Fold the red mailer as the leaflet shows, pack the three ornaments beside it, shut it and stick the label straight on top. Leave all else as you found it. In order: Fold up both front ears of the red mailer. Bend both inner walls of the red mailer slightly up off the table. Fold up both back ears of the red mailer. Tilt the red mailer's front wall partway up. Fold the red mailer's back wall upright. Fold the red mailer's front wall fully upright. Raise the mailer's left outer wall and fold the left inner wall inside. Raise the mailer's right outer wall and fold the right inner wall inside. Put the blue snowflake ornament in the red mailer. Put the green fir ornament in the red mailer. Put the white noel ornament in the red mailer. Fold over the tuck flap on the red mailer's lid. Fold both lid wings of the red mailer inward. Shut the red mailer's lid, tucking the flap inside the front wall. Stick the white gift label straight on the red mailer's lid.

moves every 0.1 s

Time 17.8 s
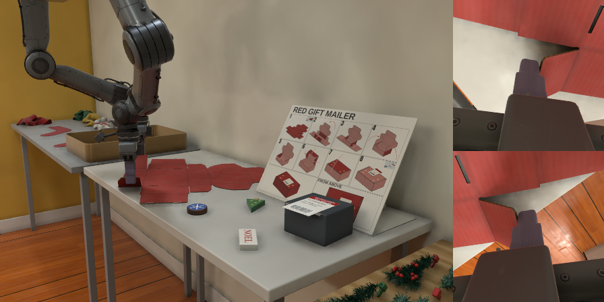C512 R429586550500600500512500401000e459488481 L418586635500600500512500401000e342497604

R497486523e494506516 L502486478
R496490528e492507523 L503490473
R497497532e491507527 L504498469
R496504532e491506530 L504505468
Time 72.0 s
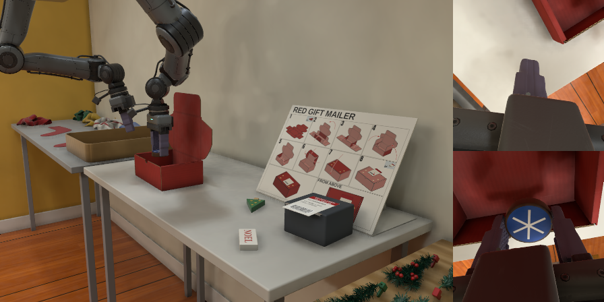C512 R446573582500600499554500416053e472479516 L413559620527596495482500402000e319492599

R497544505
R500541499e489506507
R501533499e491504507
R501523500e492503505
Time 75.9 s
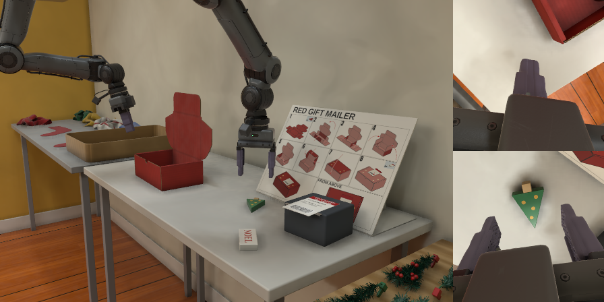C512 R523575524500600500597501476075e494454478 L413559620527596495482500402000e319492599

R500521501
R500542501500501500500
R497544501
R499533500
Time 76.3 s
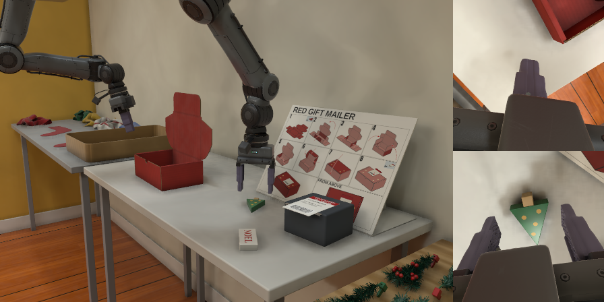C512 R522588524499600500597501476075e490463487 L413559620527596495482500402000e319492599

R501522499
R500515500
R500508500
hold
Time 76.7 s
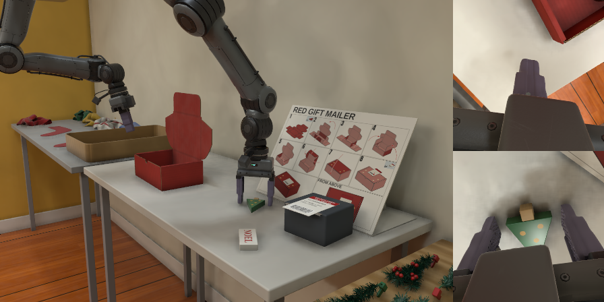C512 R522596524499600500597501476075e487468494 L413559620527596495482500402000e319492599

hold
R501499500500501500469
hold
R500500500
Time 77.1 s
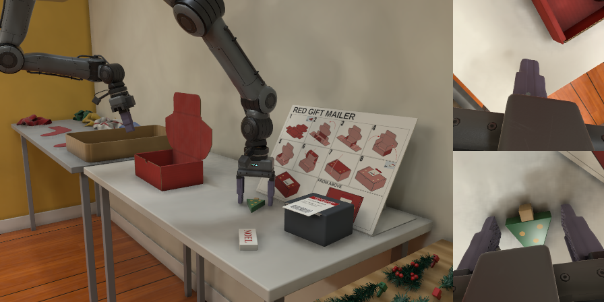C512 R523595524499600500597501475075e487468494 L413559620527596495482500402000e319492599

hold
hold
hold
R500498500
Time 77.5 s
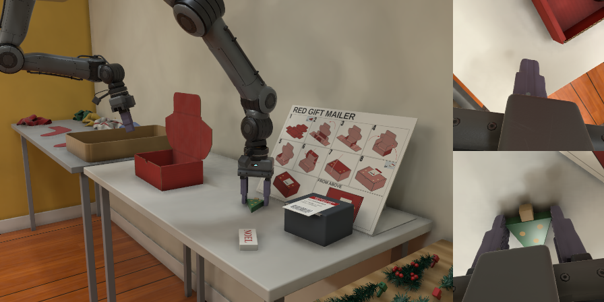C512 R523595524500600500597501475052e487468494 L413559620527596495482500402000e319492599

R500489500
R500477500e513482479
R501463500
R501457500
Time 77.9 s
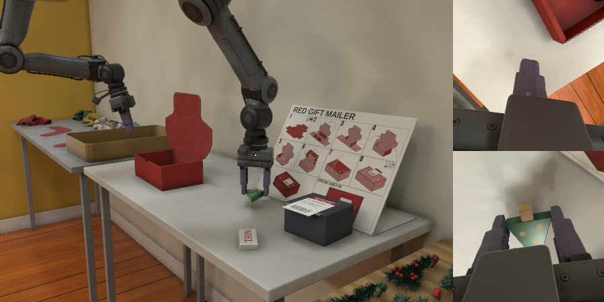C512 R522588524500600500597500475052e491461485 L413559620527596495482500402000e319492599

R500471500
R499491500
hold
hold
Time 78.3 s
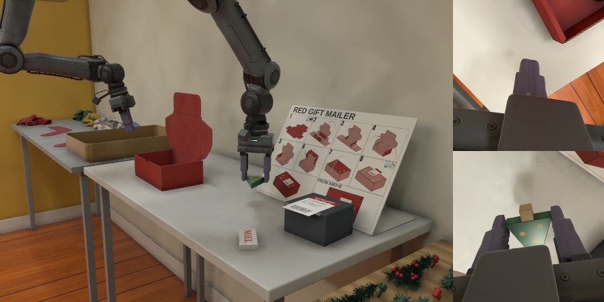C512 R522578524499600500597501475052e493456480 L413559620527596495482500402000e319492599

R485490508500504500500
R468480516500509500500
R461478519500511500500
R461482520500511500500
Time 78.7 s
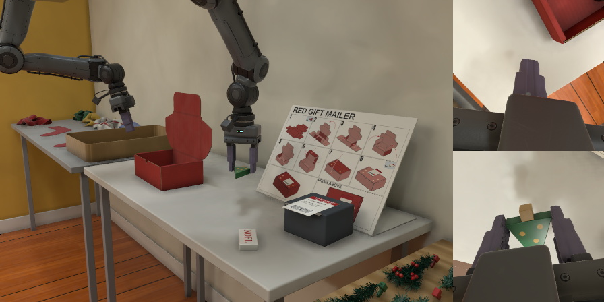C512 R513573529500600500594500466052e493455475 L413559620527596495482500402000e319492599

R460489521500511500500e499503501
R458496522500510500500e498507507
R457498522500510500500
R457499522500511501500
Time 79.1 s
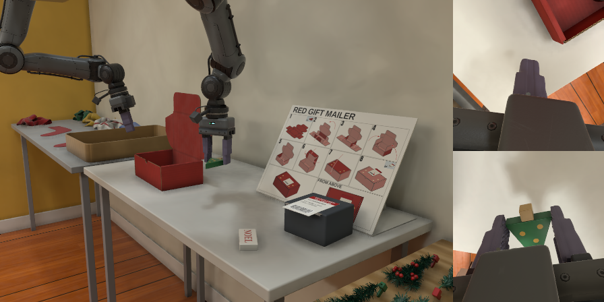C512 R493568539500600500586500450052e491457477 L413559620527596495482500402000e319492599

R457499522500510501500
R458499524500510500500
R464499529500511500500
R471499536500512500500e493516533
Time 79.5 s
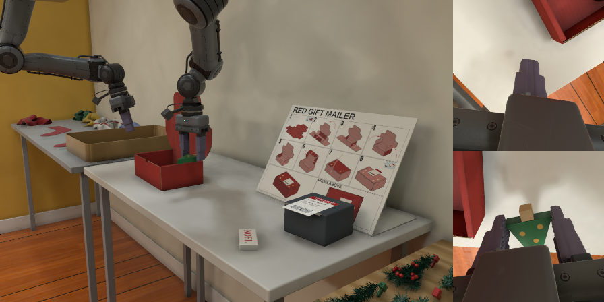C512 R475568550500600500577500436052e488465484 L413559620527596495482500402000e319492599

R478500542500512500500e493514539
R483500545500512500500
R485500545500513500500
R485502543500512500500
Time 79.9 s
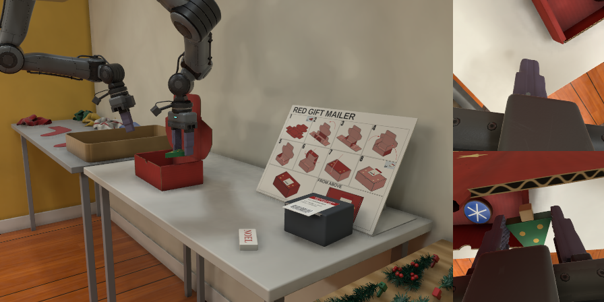C512 R467568569500600500563500423052e483471502 L413559620527596495482500402000e319492599

R487513537500510500500
R490526528500508500500
R494537515e484510522
R499543504e485509515
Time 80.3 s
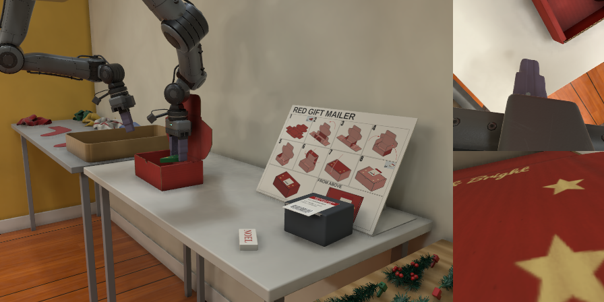C512 R462579582500600500554500416052e475476515 L413559620527596495482500402000e319492599

R501539500e486508510
R498533496500500500500e486508509
R500521500
R502513500500500500510
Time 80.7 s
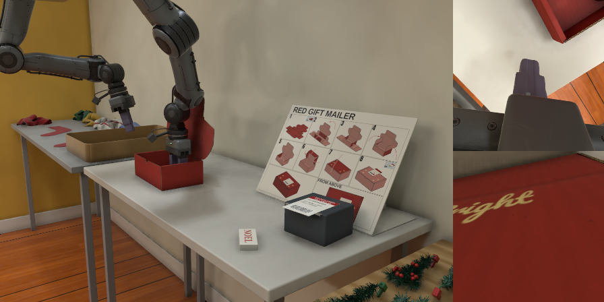C512 R462593582500600500554500416052e470479520 L413559620527596495482500402000e319492599

R501508499500500500500
hold
hold
R500500500
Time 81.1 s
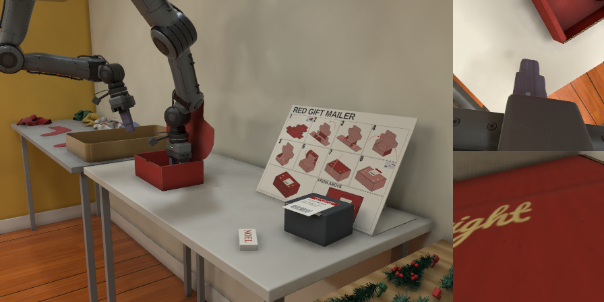C512 R462595581500600500554500416062e468480521 L413559620527596495482500402000e319492599

hold
hold
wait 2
R500479500
R500458500
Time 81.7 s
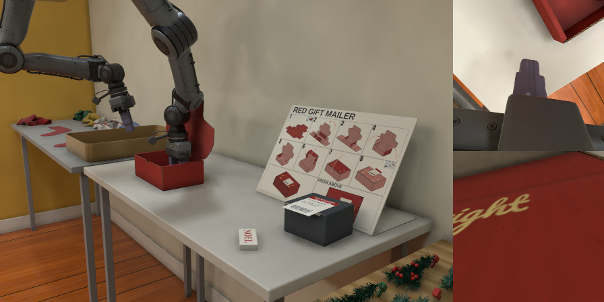C512 R461591582500600500554500416062e470479519 L413559620527596495482500402000e319492599

R503450499e522488484
R502453496500499500497e520487486
R506465482500496500500
R511479465499493500500
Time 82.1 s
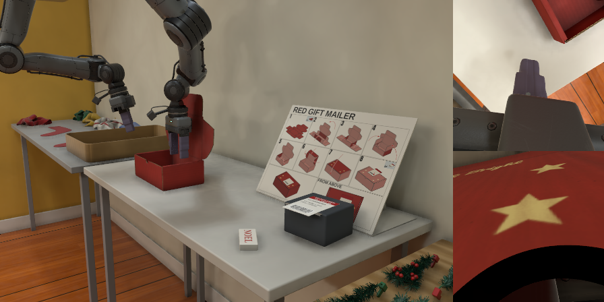C512 R463572578500600501556501417059e479474510 L413559620527596495482500402000e319492599

R514490455499491500497
R514496453500490501496
R515500453500489501500
R518501454500489500500e512483460
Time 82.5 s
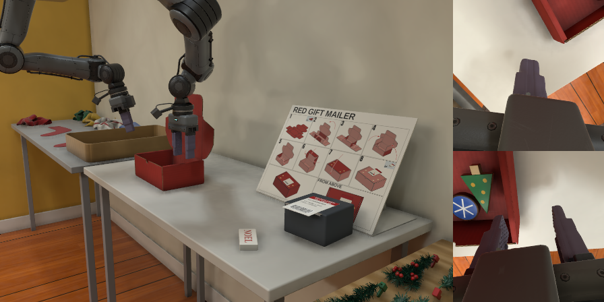C512 R470569558500600500568500427055e485469491 L413559620527596495482500402000e319492599

R520501455500489500500
R521502455500489500500
R520503455500490500500
R520503456500490500503
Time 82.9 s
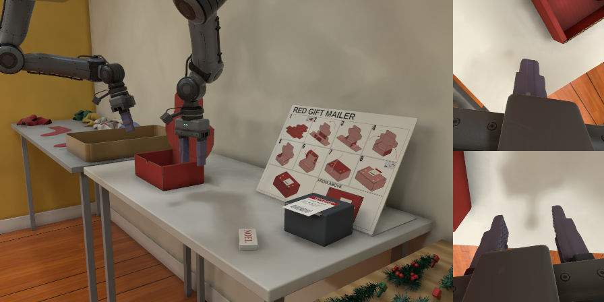C512 R478570538500600500579500439055e488461474 L413559620527596495482500402000e319492599

R521503456500489500500
R521503455500489500500e500479471
R520503455500490500500
R521502456500490500500
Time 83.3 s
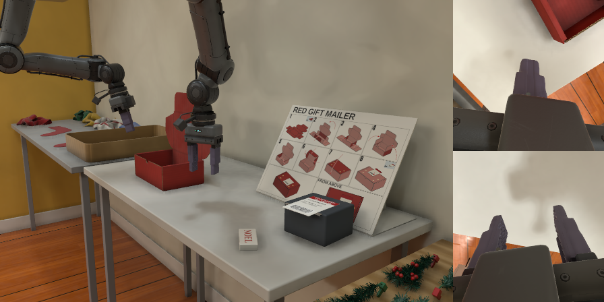C512 R487571521500600500587500451058e488452461 L413559620527596495482500402000e319492599

R521503455500489500500
R521503455500489500500
R520503456500489500500
R520502456500489500503
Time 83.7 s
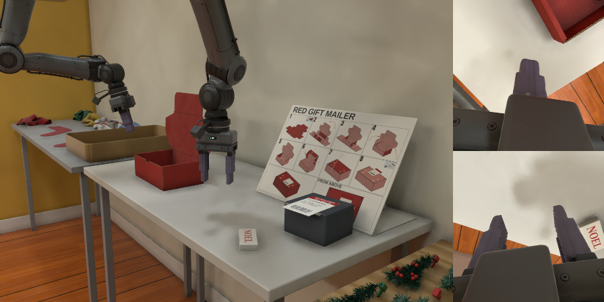C512 R497573499500600500595500468058e486446451 L413559620527596495482500402000e319492599

R521502456500490500500
R521503456500490500500
R520503456500489500500
R520503455500489500500e498492493
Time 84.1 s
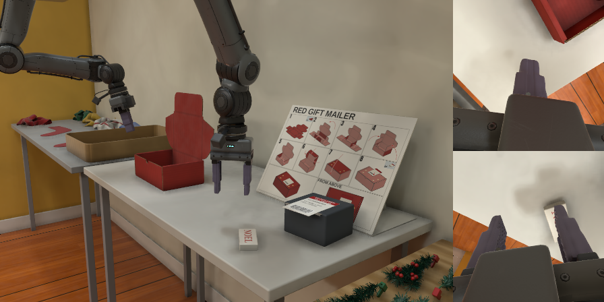C512 R506574479500600500599500484061e484441446 L413559620527596495482500402000e319492599

R521503455500489500500e500493496
R520502459500490499500
R512501475
R503500491499498500500
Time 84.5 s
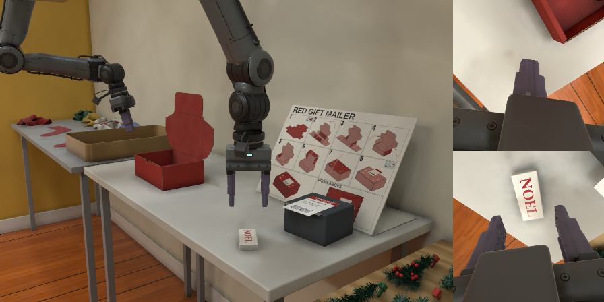C512 R514575463500600500600500497061e483439444 L413559620527596495482500402000e319492599

hold
hold
R500522498500501500500
R499542497
